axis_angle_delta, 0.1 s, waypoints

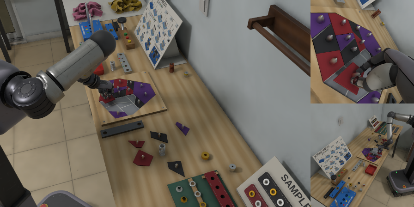R 474 -66 47, 0 0 -100, 88 -48 0, 1, tips 13 30 105, 13 51 106, 6 37 58, -8 34 52. Base. Camera -319 -830 1002, 62 39 -68, 52 -85 -1

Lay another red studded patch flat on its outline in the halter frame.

position: 0.0 0.1 -1.5; rotation: 0.76 -0.52 0.40 0.3; gripper: 0.1; thumb: 0.0 0.4 -0.1; index: 0.1 -0.5 -0.1; middle: 0.0 0.0 -0.2; ring: 0.0 0.0 0.0
base: 0.0 0.0 0.0
